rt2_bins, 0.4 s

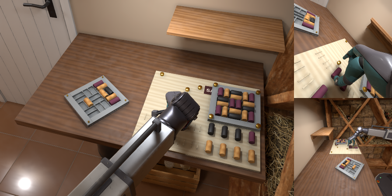R 662 -378 932, 9 1 -100, 99 7 9, 39, tips 15 8 122, 15 87 123, 6 36 86, -8 31 78, -18 32 70. Base. Camera 42 -300 1725, 66 1 -75, 1 -100 0

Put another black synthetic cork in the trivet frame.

0 107 55 127 129 124 95 148 128 128 128 128 128 128 128 128 128 128 128 128 128 128 128 128 128 128
